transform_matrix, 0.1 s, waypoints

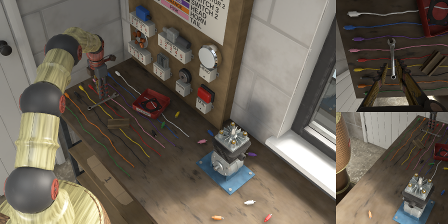R 776 214 71, 0 0 -100, -52 -85 0, 28. Base. Camera -340 -479 1306, 65 21 -73, 32 -95 2
matrix: 0.853 -0.523 0.001 0.776 -0.523 -0.853 0.005 0.214 -0.001 -0.005 -1.000 0.071; gripper: 0.028
base: 0.000 0.000 0.000

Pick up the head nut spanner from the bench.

matrix: 0.850 -0.527 -0.001 0.779 -0.527 -0.850 0.010 0.208 -0.006 -0.008 -1.000 0.048; gripper: 0.022
